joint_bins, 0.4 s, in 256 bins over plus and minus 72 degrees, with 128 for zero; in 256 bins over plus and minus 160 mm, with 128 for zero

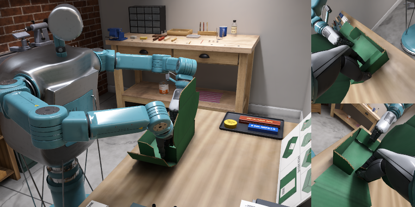R joints 104 29 -95 75 123 -62 -46, 567 -78 29, -11 1 -99, 10 100 0, 0, tips 17 39 124, 17 50 125, 6 46 61. L joints 94 32 -72 87 96 -79 -40, 551 109 50, 6 16 -99, 2 99 16, 20, tips 15 -22 125, 15 -71 125, 6 -43 74. Torso joints 201. Base. Camera 884 -814 563, -39 83 -40, 91 41 -4

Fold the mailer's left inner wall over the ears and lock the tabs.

128 128 128 128 128 128 128 0 128 128 128 128 128 128 128 128 128 138 118 114 129 117 117 147 7 128 122 128 128 130 127 128 128 128 128 128 128 128
